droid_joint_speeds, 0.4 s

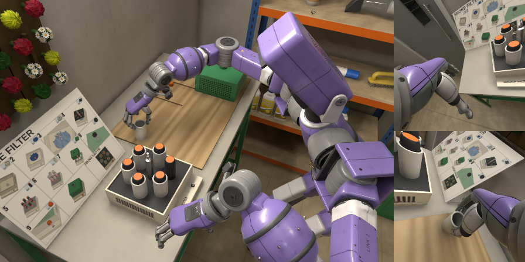R joints 123 54 -93 86 82 -52 16, 639 -257 82, 0 0 -100, 95 32 0, 41, tips 15 16 125, 24 71 126, 6 72 125, -10 40 66. L joints 123 68 -68 120 73 -87 50, 504 253 202, 0 0 -100, -100 0 0, 96, tips 15 12 123, 21 -106 124, 4 -106 125, -13 -107 122. Torso joints 365. Base. Camera 536 566 882, -11 -69 -72, -99 11 4

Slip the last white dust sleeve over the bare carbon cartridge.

[0.20, -0.01, -0.07, 0.00, 0.12, -0.11, -0.01, 0.75, 0.002, 0.013, -0.003, -0.002, -0.010, -0.001, 0.000, -0.008, -0.002, 0.000, 0.000, -0.011, 0.00, 0.00, 0.00, 0.00, 0.00, 0.00, 0.00, 0.00, 0.000, 0.000, 0.000, 0.000, 0.000, 0.000, 0.000, 0.000, 0.000, 0.000, 0.000, 0.000, 0.001, 0.000, 0.000, 0.000]
